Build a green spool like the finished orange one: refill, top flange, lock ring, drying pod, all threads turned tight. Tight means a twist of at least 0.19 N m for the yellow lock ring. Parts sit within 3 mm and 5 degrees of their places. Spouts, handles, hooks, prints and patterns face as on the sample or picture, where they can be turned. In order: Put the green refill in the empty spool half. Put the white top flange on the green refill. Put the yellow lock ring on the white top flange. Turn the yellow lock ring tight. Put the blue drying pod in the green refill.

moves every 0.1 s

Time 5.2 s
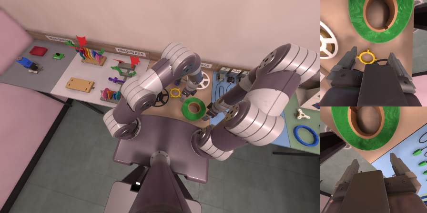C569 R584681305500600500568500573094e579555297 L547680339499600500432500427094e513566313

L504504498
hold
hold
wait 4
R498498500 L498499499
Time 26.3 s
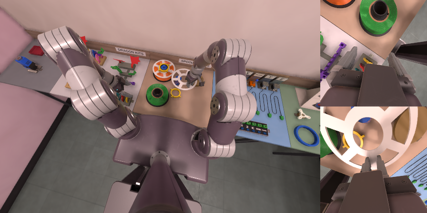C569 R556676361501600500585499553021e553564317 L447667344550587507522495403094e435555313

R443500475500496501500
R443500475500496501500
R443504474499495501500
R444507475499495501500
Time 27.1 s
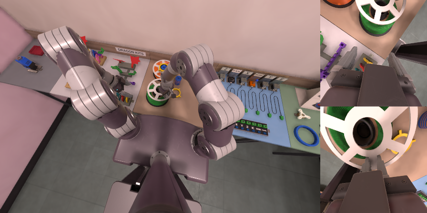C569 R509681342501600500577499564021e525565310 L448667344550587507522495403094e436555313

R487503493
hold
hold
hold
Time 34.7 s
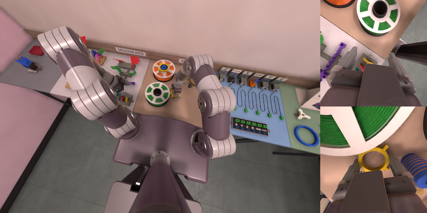C569 R533704360501600500497500600085e539587326 L447667344550586507522495403094e435555313

R501489499
R501479499
R501470499
R500462499
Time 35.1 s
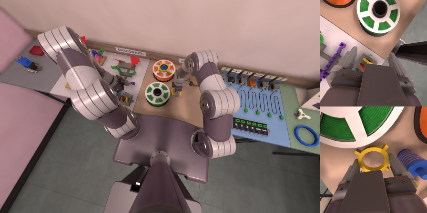C569 R534697360501600501497499600085e540580324 L447667344550586507522495403094e435555313

R499458499499501500500
R492461498499504501500
R482467497499508501500
R467478494500515500500
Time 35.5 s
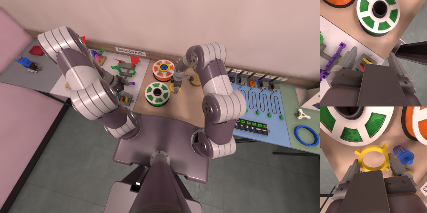C569 R530681359500600500503500600085e539568318 L447667344550586507522495403094e435555313

R454487492500522500500
R445495490499526500500
R441498490499528501500
R447503490500525501500
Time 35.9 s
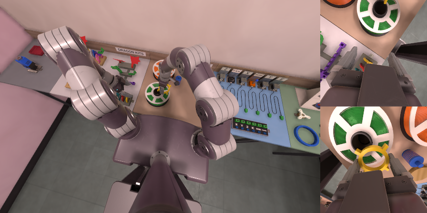C569 R505678355501600500542500591085e526568314 L448667344550587507522495403094e436555313

R458506492500520501500
R473508494500513501500
R486507496500507501500
R494504498
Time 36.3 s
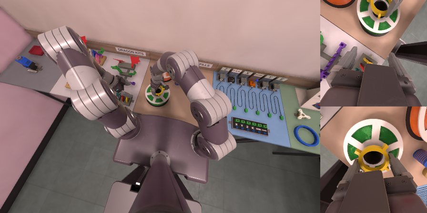C569 R495681353501600500557500582085e519572313 L448667344550587507522495403094e436555313

hold
hold
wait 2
R501502499500501500500
R502505498
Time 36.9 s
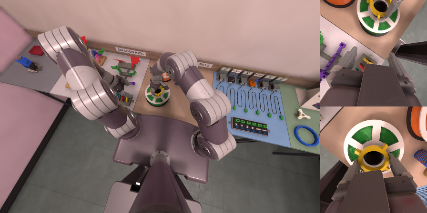C569 R495682353500600499557500582085e518573314 L448667344550586507522495403094e436555313

R502507498
R502508498
R501507499501501500500
R501505499
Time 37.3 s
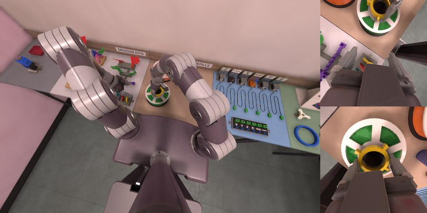C569 R495685353500600500558500582085e518575314 L448667344550586507522495403094e436555313

hold
hold
hold
R501502499500513500500
R501502499500528500500
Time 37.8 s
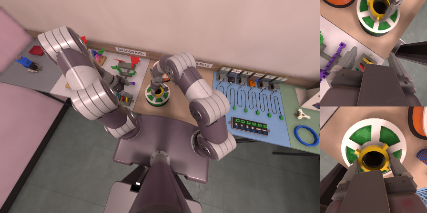C569 R495685354500600500563500578085e518575315 L448667344550586507522495403094e436555313

R501502499500543500500
R501503499500552500500
R501503499500556501500
R501503499500556501500
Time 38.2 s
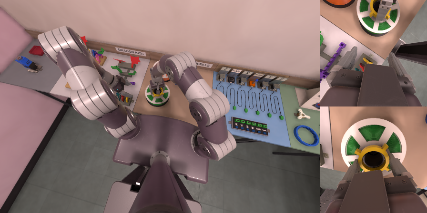C569 R495685354500600500598500519085e518575315 L448667344550586507522495403094e436555313

R501503499500556501500
R501503499500555501500
R501503499500549501500
R501503499500540501500
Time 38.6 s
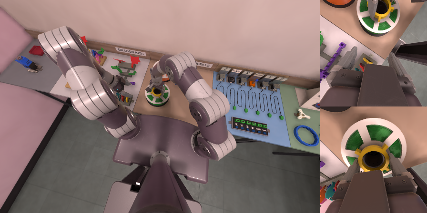C569 R495685354501600500587500451085e518575315 L448667344550586507522495403094e436555313

R501502499500523501500
R501502499500509501510
hold
hold
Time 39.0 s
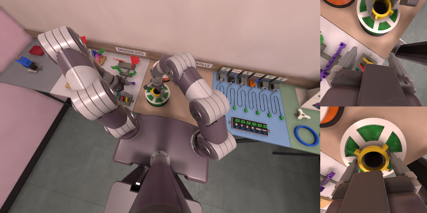C569 R495686353500600500570500429094e518576315 L448667344550586507522495403094e436555313

hold
R500497499
R500487498500500500500
R500478499
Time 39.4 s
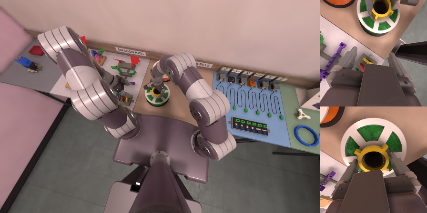C569 R495684353500600500570500429094e518574314 L448667344550586507522495403094e436555313

R499479501
R496486504
R488495511
R482500518500500500460
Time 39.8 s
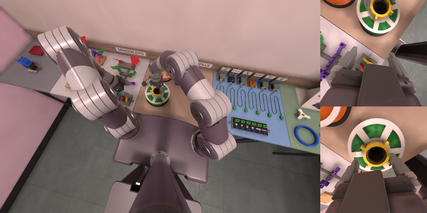C569 R492678356500600500570500429094e518572314 L448667344550587507522495403094e436555313

R479503522500500500460
R479503521500500500460
R487502512500500501460
R496500503501500501461
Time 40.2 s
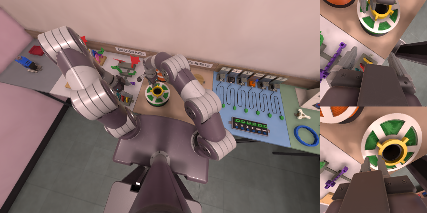C569 R485679363501600499570499429025e514581317 L448667344550587507522495403094e436555313

R501499499
hold
hold
hold
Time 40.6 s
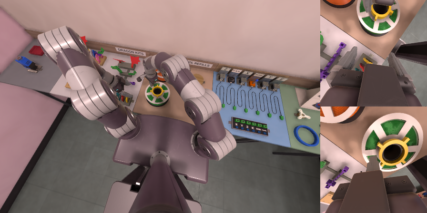C569 R485679364500600500570500429000e514581317 L448667344550586507522495403094e436555313

R501513499
R502525500
R508522505500499500500
R516510511
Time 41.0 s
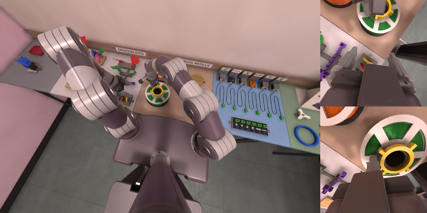C569 R487687366500600500571500429000e514586319 L448667344550586507522495403094e436555313

R529502512500498500500
R541500508500497500500
R545499495501497500500
R543498480501497500500
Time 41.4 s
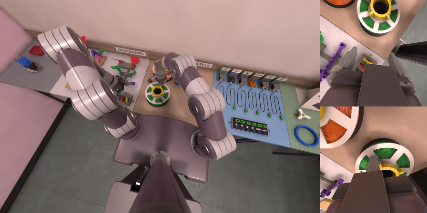C569 R503688367500600500573500432000e522584321 L448667344550586507522495403094e436555312

R535498466500497500500
R526498459500497499500
R509499456500498499500
R492499455500497499500
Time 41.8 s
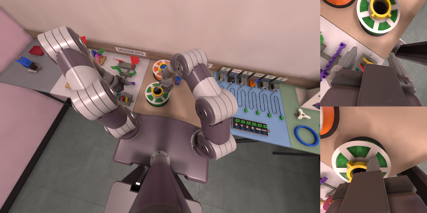C569 R510688350500600501576501435000e526573316 L447667344550586507522495403094e435555313

R479499458499497499500
R471499464499497500500
R462500476499497500500
R456500489499497501500
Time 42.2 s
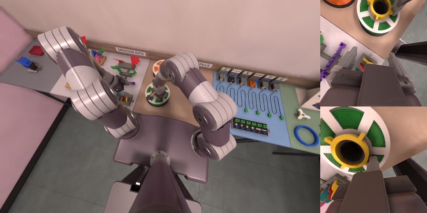C569 R496688338501600500579500439000e517570309 L447667344550587507522495403094e436555313

R455499506500497501500
R459499520500497501500
R467499532500497501500
R478499540500497501500
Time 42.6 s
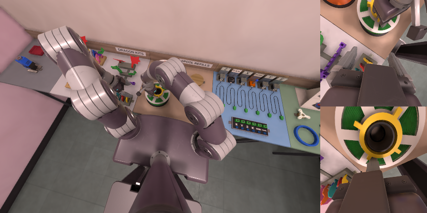C569 R481688348501600500582499442000e510578310 L448667344550587507522495403094e436555313

R496499543500497501500
R512499543501497501500
R524499540501497501500
R531499534501497501500
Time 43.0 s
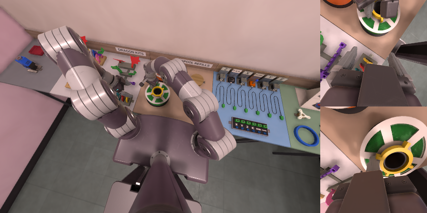C569 R484688363500600499584500445000e513586318 L448667344550587507522495403094e436555313

R540499521501497500500
R545499506501497500500
R546499489501497500500
R542499476500497499500
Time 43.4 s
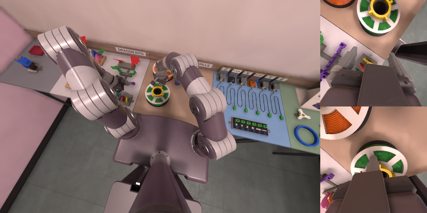C569 R504688366499600500586501450000e523582321 L448667344550586507522495403094e436555312

R532499465500497499500
R520499457500497499500
R503499454
R488499455500497499500
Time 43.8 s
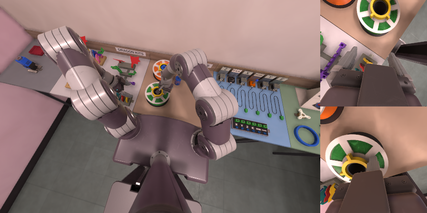C569 R509688349500600501588500453000e526573315 L447667344550586507522495403094e435555313

R477499459499497500500
R469499466499497500500
R461499480499497500500
R455499496500497500500
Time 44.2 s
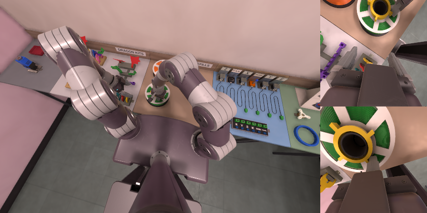C569 R495688338501600500591499458000e517571309 L447667344550587507522495403094e435555313

R454499511500497501500
R459500522500497501500
R471500533500497501500
R484499542500497501500
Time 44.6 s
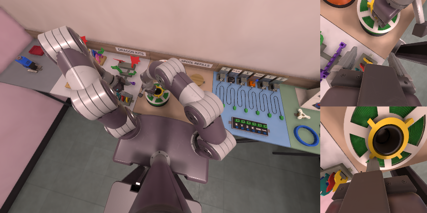C569 R481688349501600500592499461000e509578310 L448667344550587507522495403094e436555313

R500499546500497501500
R513499544500497501500
R525499538501497501500
R534499530501497501500
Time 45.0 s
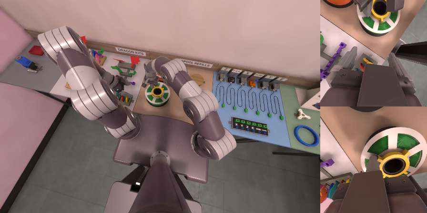C569 R487688366500600499594500465000e514587318 L448667344550587507522495403094e436555313

R542499515501497500500
R546499500501497500500
R546498485501497500500
R541498474
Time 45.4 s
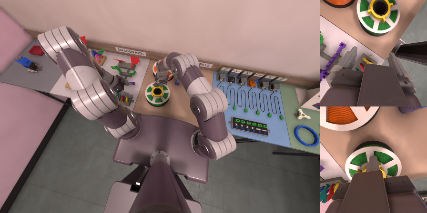C569 R505688365499600500595501470000e524582321 L448667344550586507522495403094e436555313

R527499463500498499500
R513499455500497499500
R499499453500496499500
R489499455499497499500
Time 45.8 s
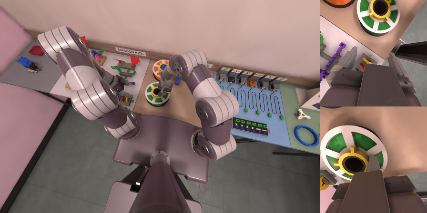C569 R509688347500600501597500474000e525572315 L447667344550586507522495403094e435555313

R477499461499497499500
R466499470499497500500
R458499485499497501500
R455500499500498501500
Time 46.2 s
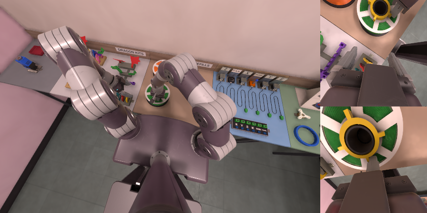C569 R494688338500600500598500478000e516571308 L447667344550587507522495403094e436555313

R460499508500498500500
R470499510500498500500
R484499508
hold
